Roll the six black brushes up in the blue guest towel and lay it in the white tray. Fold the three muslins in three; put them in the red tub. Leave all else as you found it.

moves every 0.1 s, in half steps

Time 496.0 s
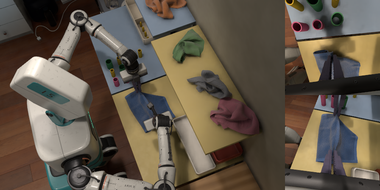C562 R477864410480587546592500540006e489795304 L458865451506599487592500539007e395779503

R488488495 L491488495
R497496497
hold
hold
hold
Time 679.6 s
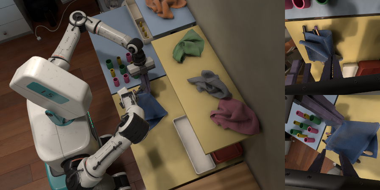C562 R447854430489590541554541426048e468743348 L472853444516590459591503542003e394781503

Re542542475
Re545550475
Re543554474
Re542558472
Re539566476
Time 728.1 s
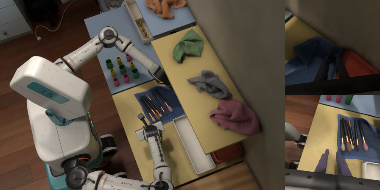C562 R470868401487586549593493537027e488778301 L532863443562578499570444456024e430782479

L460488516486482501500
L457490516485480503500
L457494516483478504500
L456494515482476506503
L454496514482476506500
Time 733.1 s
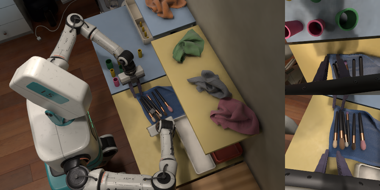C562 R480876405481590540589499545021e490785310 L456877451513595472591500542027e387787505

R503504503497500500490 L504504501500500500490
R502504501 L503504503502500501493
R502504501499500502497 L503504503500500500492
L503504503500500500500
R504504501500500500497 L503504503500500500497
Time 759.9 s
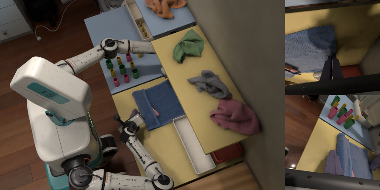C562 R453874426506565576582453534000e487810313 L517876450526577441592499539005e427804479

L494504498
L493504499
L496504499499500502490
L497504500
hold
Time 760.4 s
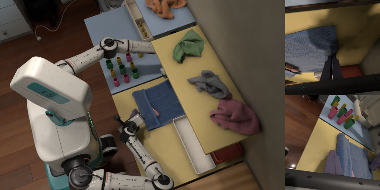C562 R453874426506565576582453534000e487810313 L516876449526576441592500539004e427805480

hold
hold
hold
hold
hold
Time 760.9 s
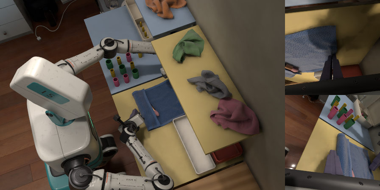C562 R453874426506565576582453534000e487810313 L516876449526576440592500539004e427805480

hold
hold
hold
hold
hold
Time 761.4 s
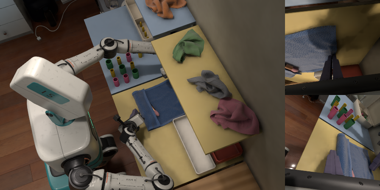C562 R453874426506565576582453534000e487810313 L516876449526576440592500539004e427805480

hold
hold
hold
hold
hold
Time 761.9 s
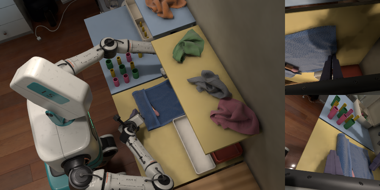C562 R453874426506565576582453534000e487810313 L516876449526576440592500539004e427805480

hold
hold
hold
L497496500503500497500e494486513
L496488499505500494500e481480526
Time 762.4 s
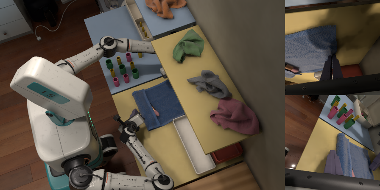C562 R453874427505565576582453534000e487810313 L516875449527577442592498539004e426803481

L494480498505500491500
L493476496503502490500
L491476498503500490500
L491476498503500490500
L490474497503500490500
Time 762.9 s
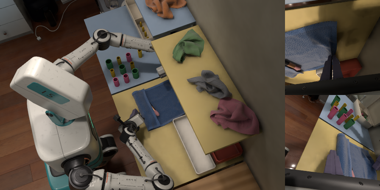C562 R453874427505565576582453534000e487810313 L513869448534576445591488539004e419799489

L490474494503500490500
L488474492505500491500
L485474493505500491500
L482472493506502490500
L481472492508500491500
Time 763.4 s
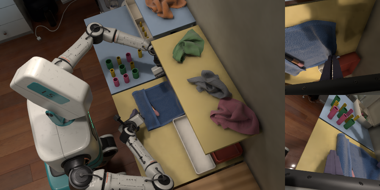C562 R453874427505565576582453534000e487810313 L509862446541576449590477538004e411794495

L478472489508500491500
L476472488511500491500
L473474488509498492500
L473472488511498493500
L472474487511498496500e479462509
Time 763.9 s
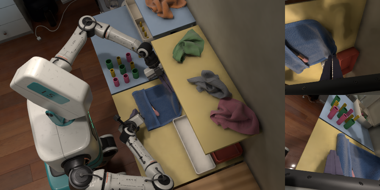C562 R453874427505565576582453534000e487810313 L503854443547577457587467537004e403786500

L470474485510498498500e486458504
L470476485507498501500e486470504
L469474487506498502500e487474502
L469474487506498502500
L470474485506498505500
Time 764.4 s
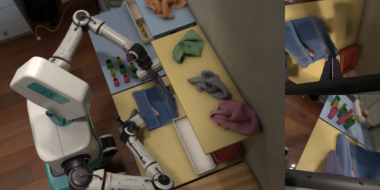C562 R453874427505565576582453534000e487810313 L494847439547580463587466537004e399777501

R502500501 L469476484506498505500
L466476484506498505500
R502500501 L466478484505498507500
R503500503 L466480484506498508500
R504500501 L466486484506498508500
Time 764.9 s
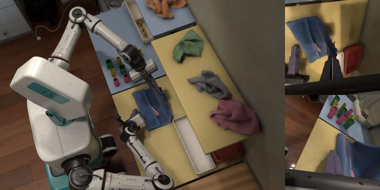C562 R454874427505565576582453534000e487810314 L485841435543585469588469537004e397771501

R504500501 L466490484506498508500
L466494484505498510500
R502500501 L466494484505498512500
R502500501 L465496483505498515500
L465496483504498517500
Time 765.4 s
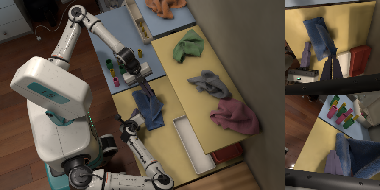C562 R455874427506565576582453534000e487809314 L475839431534591474590477537004e398767499

L468498486503498515500e513480488
L468498486503498515500
L469498487503498515500
L470500485501500514500
L472504487502500513500
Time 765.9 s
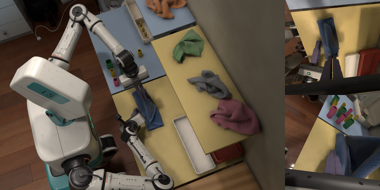C562 R455874427506565576582453534000e487809314 L467839427522595476592489538004e401763497

L473506488501500511500
L475506489501500511500
L478508489499500510500
L479510490501500508500
L481510492501500508500
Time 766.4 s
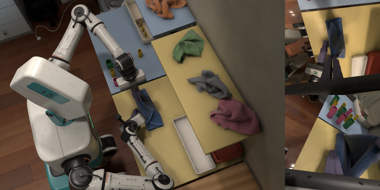C562 R454874427505565576582453534000e487809314 L461841424513597478592496538004e404762495

L482510493501500508500
L485510493499500507500
L491506495
hold
hold
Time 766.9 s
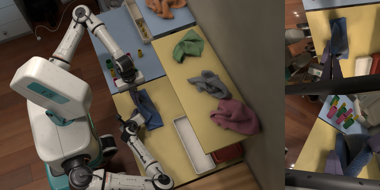C562 R454874427505565576582453534000e487809314 L458843423510597477592500538004e405763495

hold
hold
hold
hold
hold
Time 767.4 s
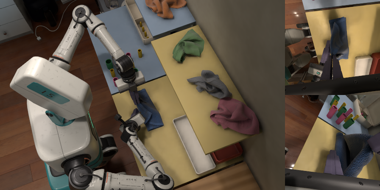C562 R455874427505565576582453534000e487809314 L458843423510597477592500538004e405763495

hold
hold
hold
hold
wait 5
L498500499
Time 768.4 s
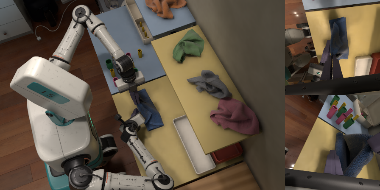C562 R455874427506565576582453534000e487809314 L458843423510597477592500538004e405763495

hold
L496498499
L494496498500500503500
L490494497
L490494497
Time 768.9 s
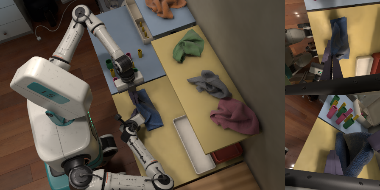C562 R455874427505565576582453534000e487809314 L457842422509597478592500538004e405762495

L488492495
L488492495500498503500
L487492497e495486496
L487492497500500503500e495486496
L485492496e496494499
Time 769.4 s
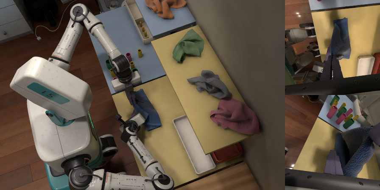C562 R454874427505565576582453534000e487809314 L453840421508597478592501539004e403760494

L488492495500500503500
L490494497500500503500
L490494497
L490494497499500502500
L493496496
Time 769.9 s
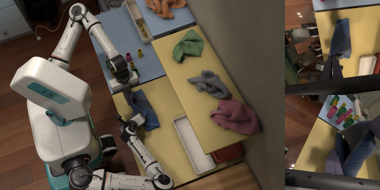C562 R454874427505565576582453534000e487809314 L451838420507597478592502539004e402759495

L494498498500500503500
hold
hold
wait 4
L498500499
L496502499
